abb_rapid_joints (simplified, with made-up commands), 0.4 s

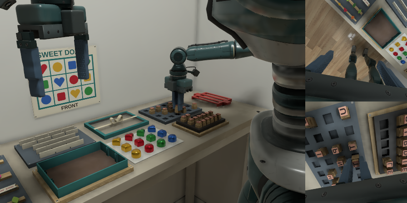R joints -10 54 -3 100 52 -83 -51, 331 -444 46, 0 0 -100, -87 49 0, 17. L joints 87 47 -83 120 -89 95 -107, 384 162 295, 0 0 -100, 0 -100 0, 110. Torso joints 509. Base. Camera 91 515 398, 32 -89 -32, -94 -34 -1
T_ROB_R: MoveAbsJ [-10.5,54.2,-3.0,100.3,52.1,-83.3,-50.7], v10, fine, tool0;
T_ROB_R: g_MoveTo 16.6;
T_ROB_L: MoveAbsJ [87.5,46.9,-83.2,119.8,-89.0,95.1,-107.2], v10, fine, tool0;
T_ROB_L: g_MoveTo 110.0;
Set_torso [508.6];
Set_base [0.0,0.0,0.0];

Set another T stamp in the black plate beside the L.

T_ROB_R: MoveAbsJ [-23.5,56.1,6.4,114.2,53.2,-85.8,-44.4], v150, fine, tool0;
T_ROB_R: g_MoveTo 0.0;
T_ROB_L: MoveAbsJ [87.6,46.9,-83.1,119.8,-88.9,95.3,-107.2], v10, fine, tool0;
Set_torso [507.5];
Set_base [-0.1,-0.1,0.0];
